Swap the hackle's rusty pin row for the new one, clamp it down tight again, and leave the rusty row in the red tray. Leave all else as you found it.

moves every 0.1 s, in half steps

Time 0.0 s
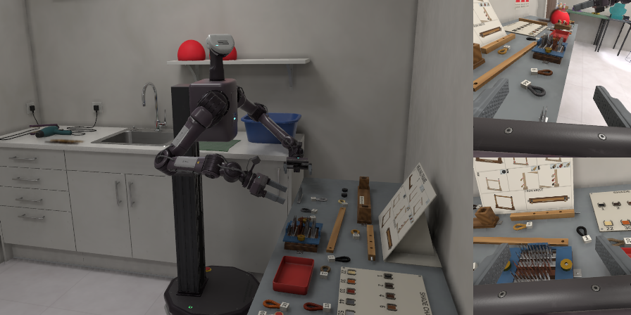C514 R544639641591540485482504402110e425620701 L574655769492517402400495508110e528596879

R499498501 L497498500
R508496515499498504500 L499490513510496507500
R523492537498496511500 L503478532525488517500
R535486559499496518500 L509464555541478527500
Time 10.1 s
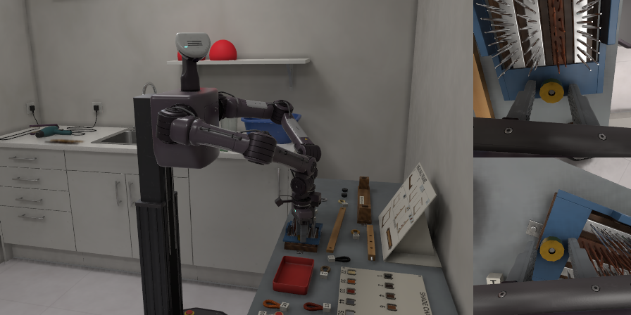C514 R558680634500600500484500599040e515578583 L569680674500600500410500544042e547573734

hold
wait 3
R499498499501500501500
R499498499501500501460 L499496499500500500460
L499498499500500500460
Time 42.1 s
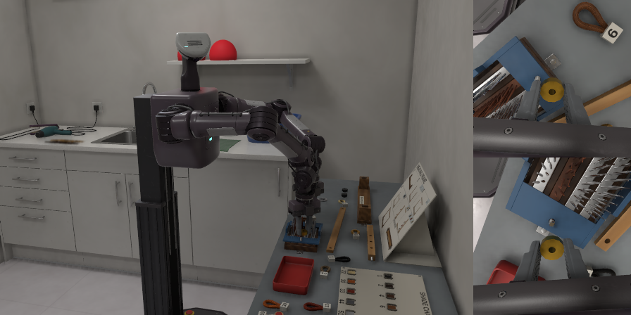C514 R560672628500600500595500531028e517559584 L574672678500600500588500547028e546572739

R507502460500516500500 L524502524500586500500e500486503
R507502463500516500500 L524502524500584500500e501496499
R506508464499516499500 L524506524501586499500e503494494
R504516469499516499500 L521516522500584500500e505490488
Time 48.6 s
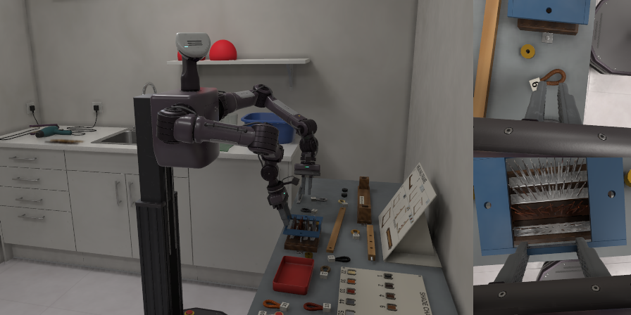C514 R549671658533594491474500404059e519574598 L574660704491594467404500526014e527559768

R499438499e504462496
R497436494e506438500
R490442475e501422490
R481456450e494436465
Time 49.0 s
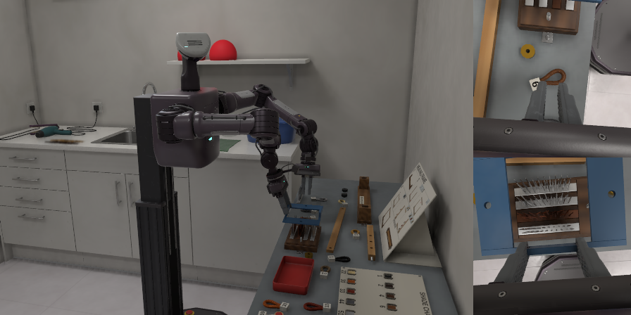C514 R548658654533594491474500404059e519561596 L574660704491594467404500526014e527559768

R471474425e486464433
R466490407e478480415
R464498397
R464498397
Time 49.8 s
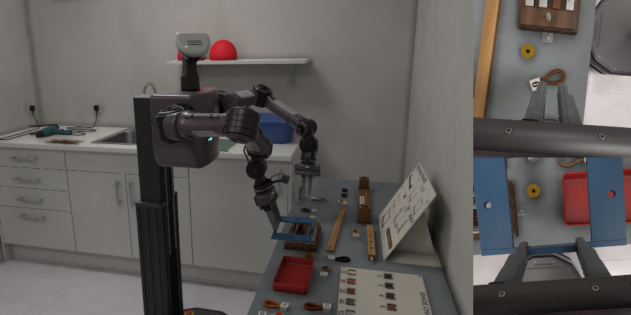C514 R533656612533594491474500403059e501554556 L574660704491594467404500526014e527559768

R464498397e407492415 L490498475
R464496400e389510414 L484496450
R463496401e370528419 L478494426
R463498398499502499500e354534434 L475492412
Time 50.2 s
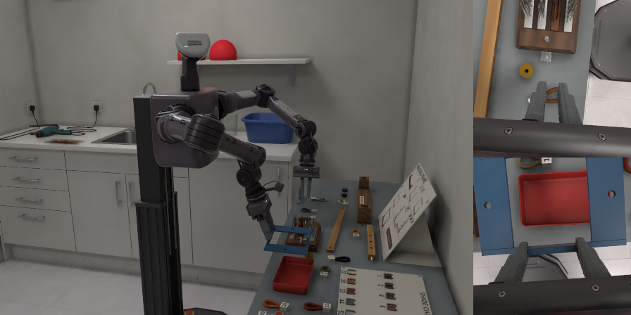C514 R526656590533594491474500403059e476556537 L570660692491594467404500526014e530559765

R464500397e349538451 L472492406
R464498397 L473492405500502500500
R462496397 L472494406
R464496400 L473494408
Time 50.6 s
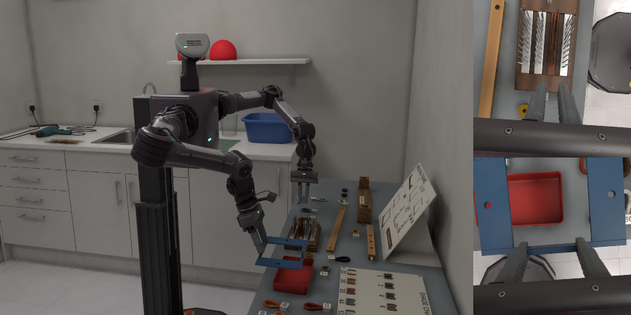C514 R519656569533594491474500404059e442563530 L565659673491594467404500527014e539559754

R465498405 L475496415
R468496411 L478498423
R471496422 L483512441
R476496435 L490526464
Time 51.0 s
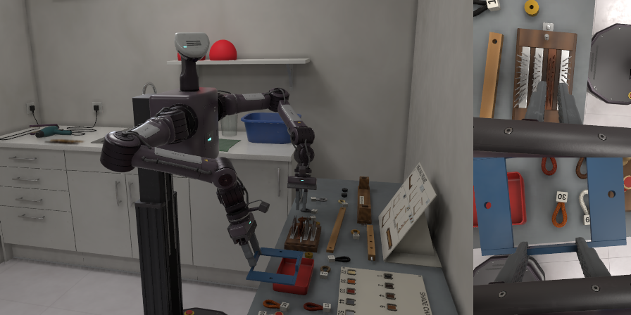C514 R511656547533594491473500404059e421566534 L560660655491594467404500527014e545561742

R484496453 L495532485
R487496469 L499530499
R494496486 L499518504
R497496497
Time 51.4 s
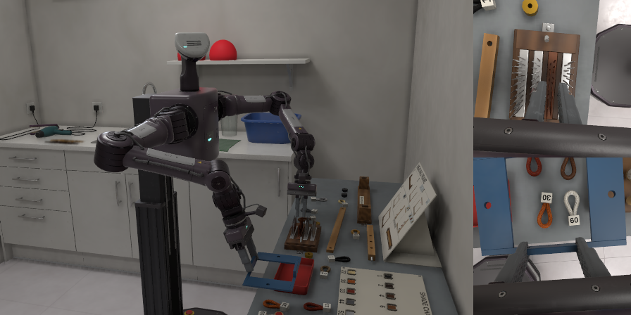C514 R509656541533594491473500404059e416567536 L560666653491594467404500527014e546564739

hold
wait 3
R500496506 L499500504
hold
L499500504
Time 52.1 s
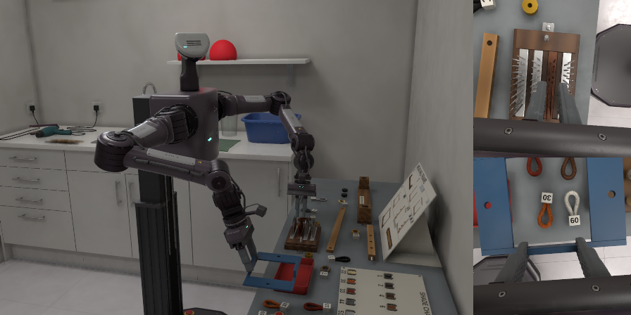C514 R509656542533594491473500404059e416567536 L560666654491594467404500527014e546564740

hold
hold
L500510503
L500522503
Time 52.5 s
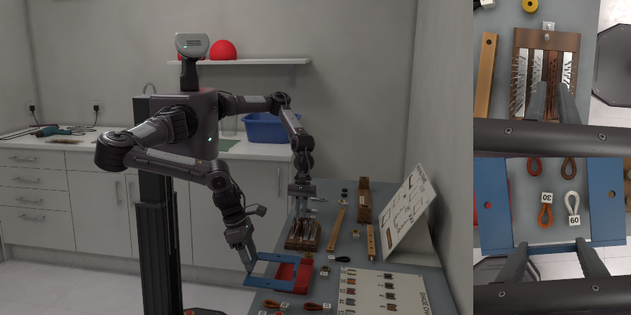C514 R509656542533594491473500404059e416567536 L560667654491594467404500527014e546565739

R500496503 L499526504
L499526504
L497524503
L499522501
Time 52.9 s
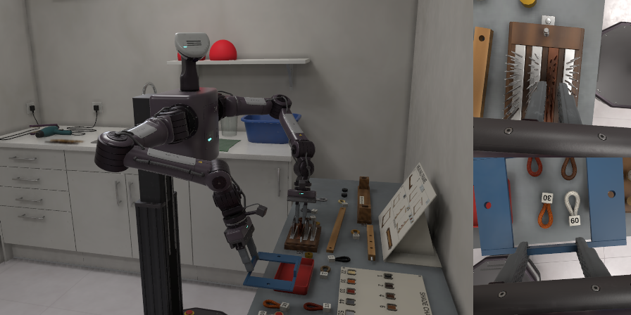C514 R509656542533594491473500404059e416567536 L560673654491594467404500527014e546568738

L499512501
hold
hold
L500498503500498500486
hold
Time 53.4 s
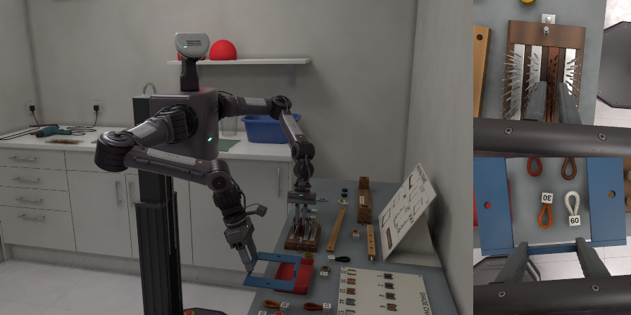C514 R509656542533594491473500404059e416567536 L560674654491594467404500527014e547569738

hold
hold
hold
hold
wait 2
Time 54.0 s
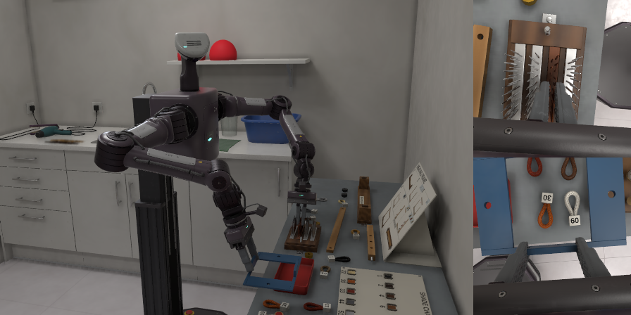C514 R509656542533594491473500404059e416567536 L560674654491594467404500526007e547569738

L499490501
L499478501
L499464501
L497450503
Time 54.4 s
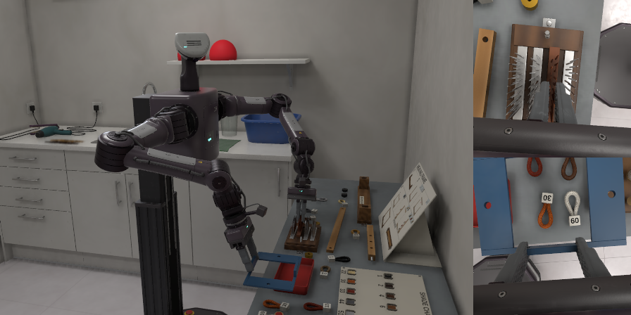C514 R509656542533594491473500404059e416567536 L560669654491594467404500526007e546567739

R497496503 L499436501e499464510
L496430496e499462507
L492442471500496500500e505476483
L488460443500492500500e514490456
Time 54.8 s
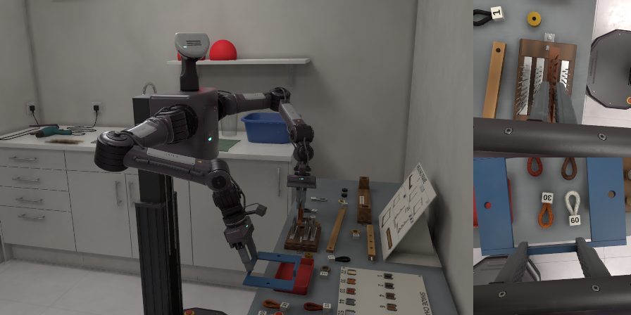C514 R509656542533594491473500404059e416567536 L559656649492594467403500524007e546560740

Re504506498 L482482419500488500500e524500430
L480496403500486500500
L477502398500486500500
L476502399500484500500
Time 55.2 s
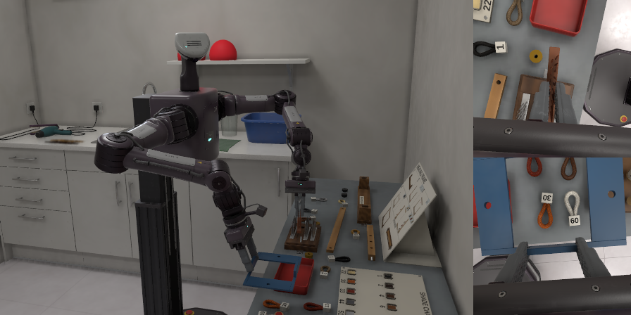C514 R509656541533594491473500404059e416567536 L555655627495594467401499514007e550561722

L477500400499484499500
L477500400499486499500
L477500400499486499500
L477502400499484499500
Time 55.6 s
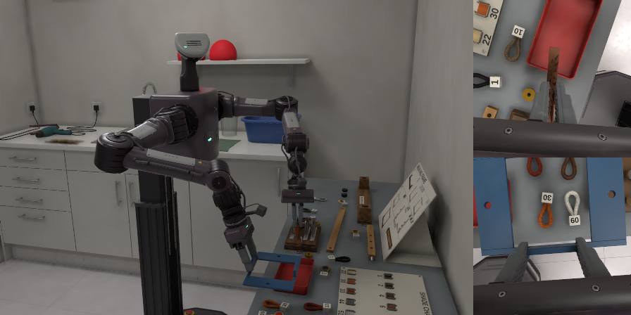C514 R509656542533594491473500404059e416567536 L550656604499594467400500502007e550565701

L479504399499484499500
L480510406499486499500
L483528427499490499500
L489546452499492499500
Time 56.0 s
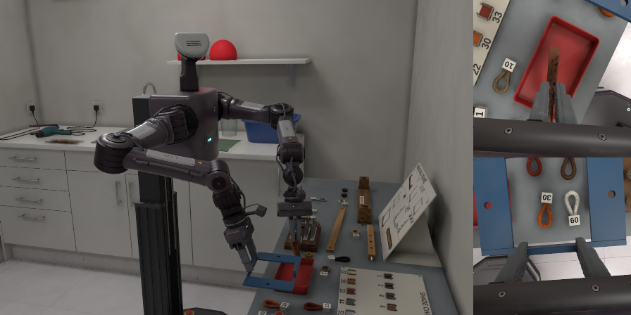C514 R509656541533594491473500404059e416567536 L546660586502594467400500493007e543570681

L496550478
L498540496
L499522504
hold
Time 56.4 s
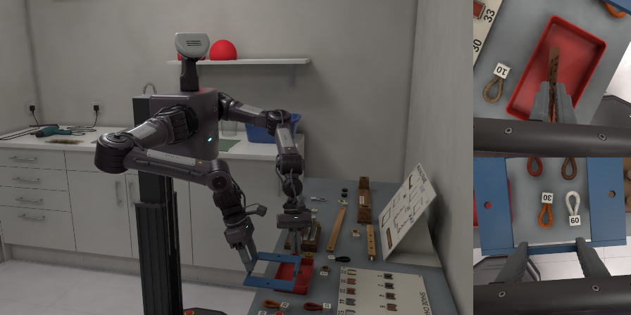C514 R509656542533594491473500404059e416567536 L546669583503594466400500491007e540575676

L497498503
hold
L497500503
L499514504
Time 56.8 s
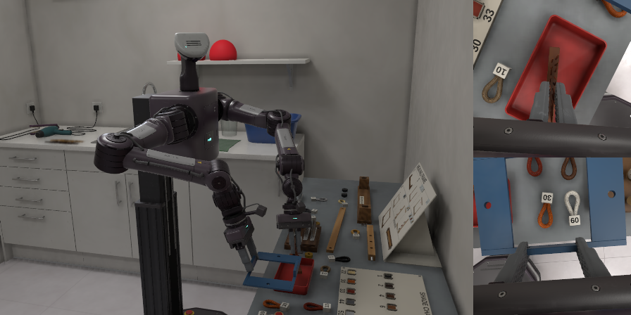C514 R509656542533594491473500404059e416567536 L546669583503594466400500492007e540575676

L499530504
L497536503
L497534506
L497526506
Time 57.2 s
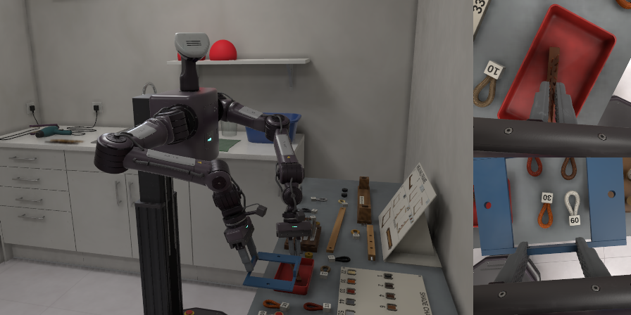C514 R509656542533594491473500404059e416567536 L546677583503594466400500492007e538580675

L499516504
L499508504
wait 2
L499500501500500500523
hold
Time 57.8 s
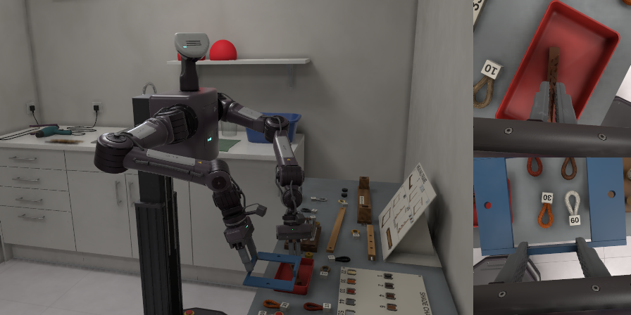C514 R509656542533594491473500404059e416567536 L546679583503594466400500492007e537581675

hold
hold
hold
hold
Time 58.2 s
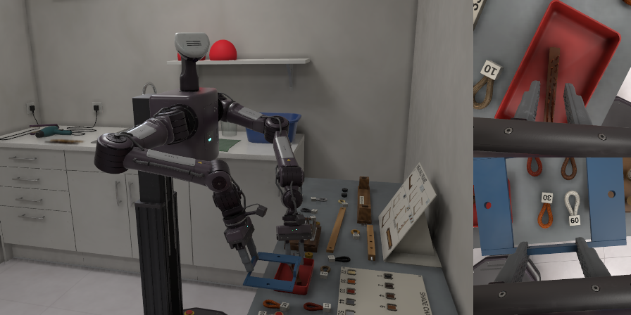C514 R509656542533594491473500404059e416567536 L546679583503594466400500492030e537581674

L497482503
L499454504
L499434507
L500426508499498501500
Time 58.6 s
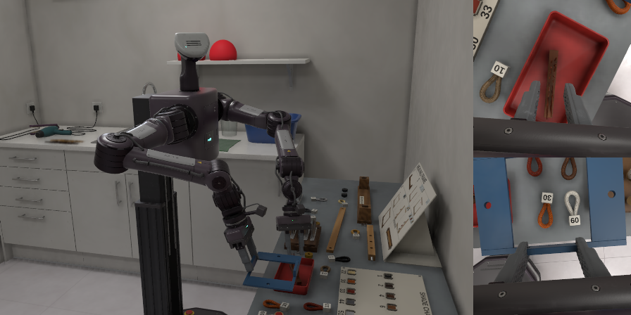C514 R509656542533594491473500404059e416567536 L546669584503594466400500491030e540576677

L504436528502490504500
L510454560506476508500
L512474587509466511500
L514490603509460511500
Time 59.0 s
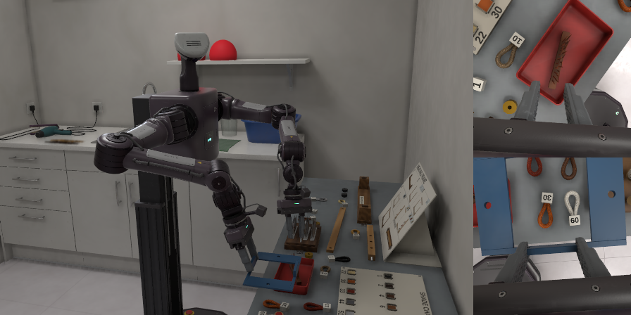C514 R509656542533594491473500404059e416567536 L548660598504596471404495471030e546571687

L517498608509456511500
L517500608510456512500
L515500608509456511500e512500570
L516500607509454508500e507498572
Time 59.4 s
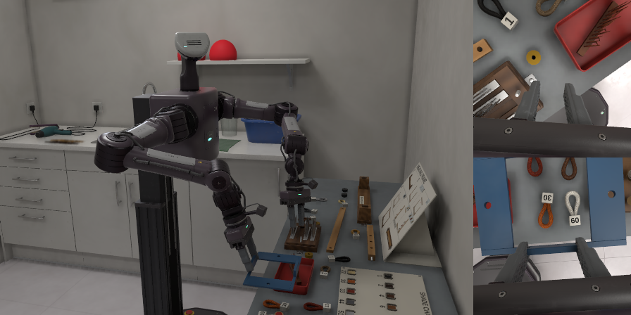C514 R509656542533594491473500404059e416567536 L552660622505598479420491440030e550572705

L516500610512454508500e504496569
L516500610510456507500
L517500608509456505500
L517500608509454505500
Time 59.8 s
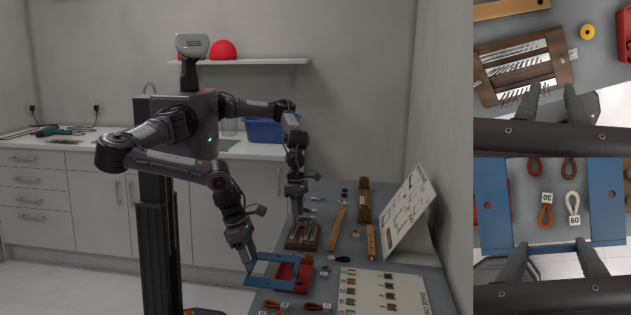C514 R509656542533594491473500404059e416568536 L557660646506599488447493416030e550571723

L516500610509454505500
L516498610510454504500
L517500608510454501500e483482560
L517500608510454501500e481470559
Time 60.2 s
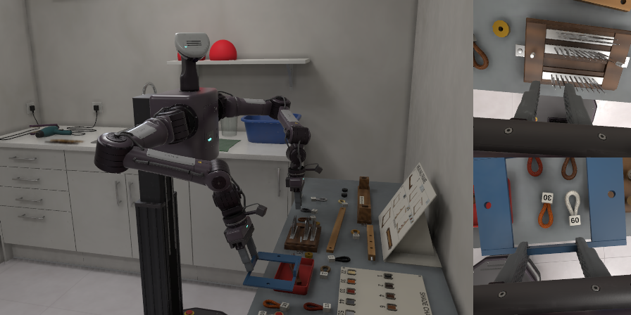C514 R509656542533594491473500404059e416567536 L560661667506600496476497403030e546570739

L517498608508454500500e476482559
L517498608508454500500e470494562
L516500610508454497500e470482557
L516500610508456497500e470476551
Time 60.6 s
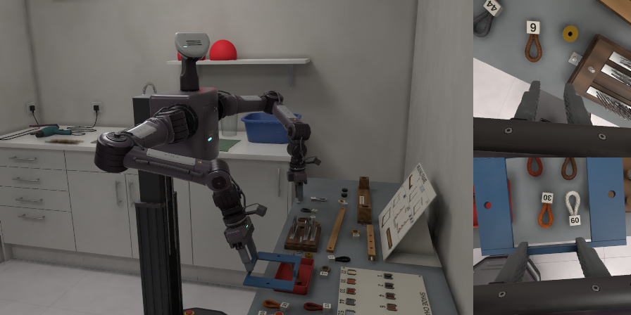C514 R509656542533594491473500404059e416567536 L565661694507600505516504401030e539565753

L517498608508454497500e467486548
L516498607508454494500
L517500608510454493500
L517500608508456494500
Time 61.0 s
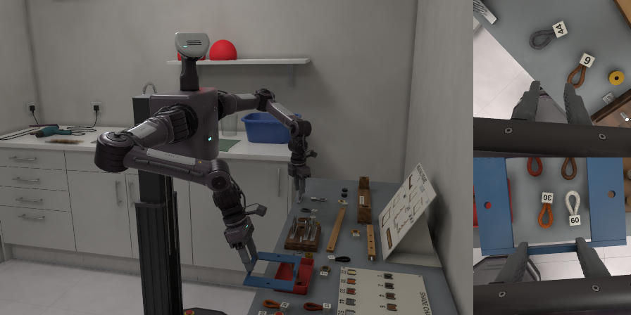C514 R509656542533594491473500404059e416567536 L569660717508599514549509413030e531564765

L517498608508456491500
L517498608509454490500
L516498607508454491500
L516498607508456488500
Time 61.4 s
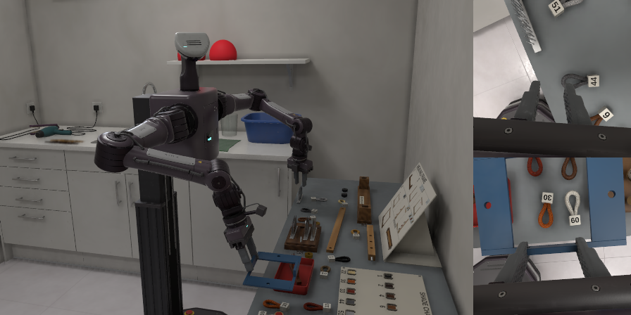C514 R509656542533594491473500404059e416567536 L573660741508597523577509436030e522564773

L516498607507456487500
L517498608508456486500
L516504598508460486500
L512516584507466487500
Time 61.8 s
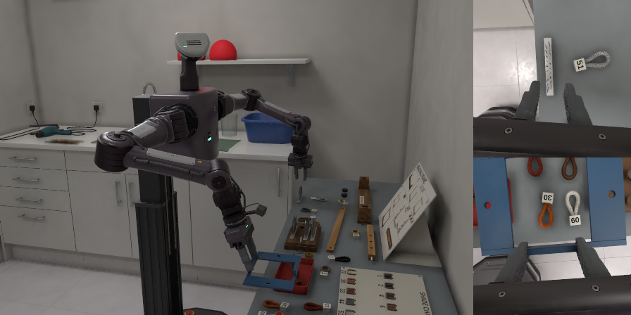C514 R509656542533594491473500404059e416567536 L577661761509595530592503461030e514565778

L508528559505476491500
L504536531503488497500
L500530511501496499500
L499514504
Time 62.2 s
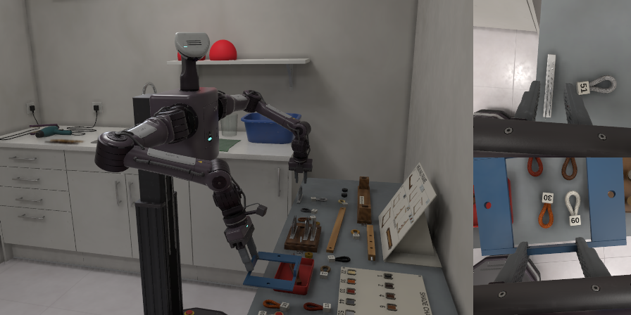C514 R509656542533594491473500404059e416567536 L578668770509594533596501473030e515566778

L497502500
hold
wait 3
L499498499
hold
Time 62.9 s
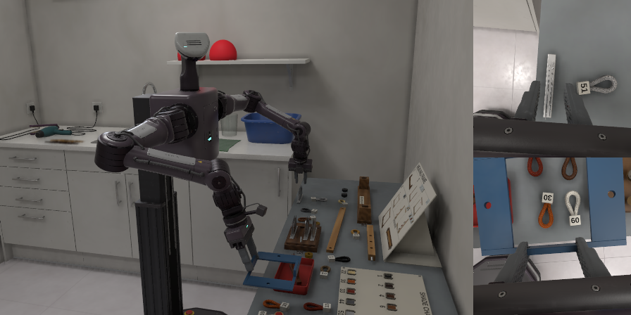C514 R509656542533594491473500404059e416567536 L578668770509594533596500472030e515567778

L499498499
hold
hold
L496514499
L493530496499498499500
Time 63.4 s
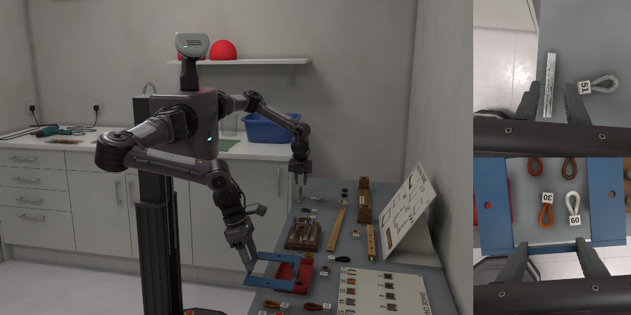C514 R509656542533594491473500404059e416567536 L578669769509594533596500472030e515567777

L494536497
L496532499
L496530499e518500489
L499524499e515502489
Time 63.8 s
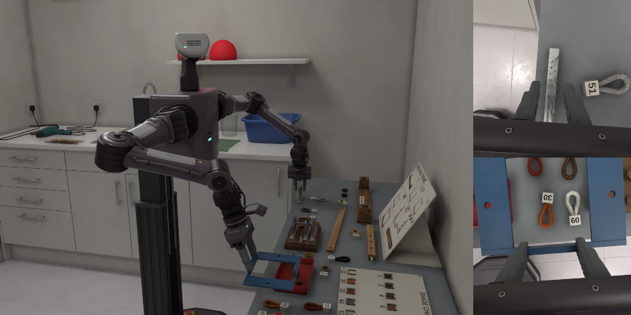C514 R509656542533594491473500404059e416567536 L577678769509594533596500473030e518568775

L500512500
hold
hold
L499498501500500500470
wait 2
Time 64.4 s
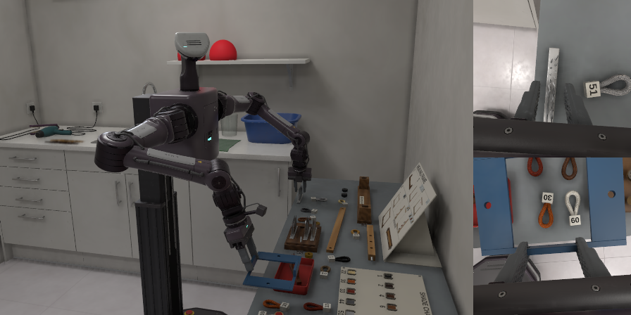C514 R509656542533594491473500404059e416567536 L577679769509594533596500473030e519569775

hold
hold
hold
hold
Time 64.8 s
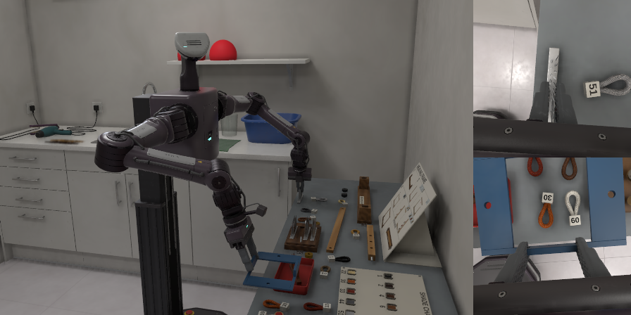C514 R509656542533594491473500404059e416567536 L577679769509594533596500473007e519569775

hold
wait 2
L499470499
L499442499
L497428500
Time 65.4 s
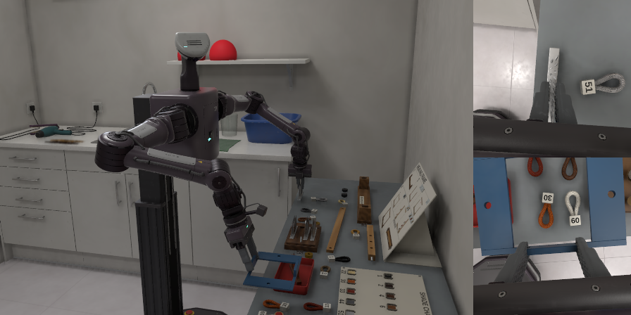C514 R509656542533594491473500404059e416567536 L577673769509594533596500473007e516567777

L497426500500502500500
L495426493500506503500
L495430482499514504500
L494446465496526510500
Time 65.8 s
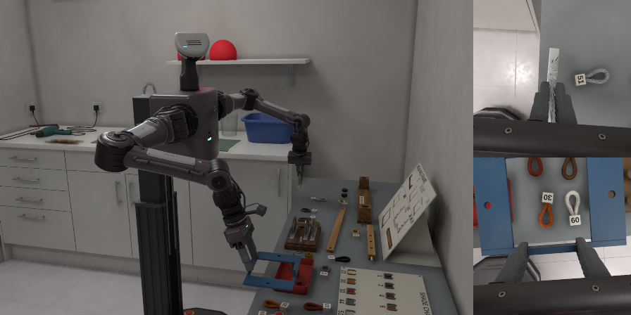C514 R509656542533594491473500404059e416567536 L577657767510594531595501468007e511564780

L491468448495538517500
L490484440495546517500
L492494438492546514500
L489498438492546514500
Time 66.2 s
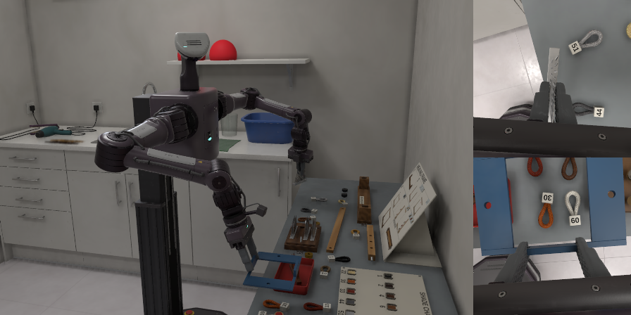C514 R509656542533594491473500404059e416567536 L575652754507597525579510439007e514564778

L487500440493548513500
Re501500499 L489500441492546512500e521492486
L489500438492546512500
L489498438492548512500
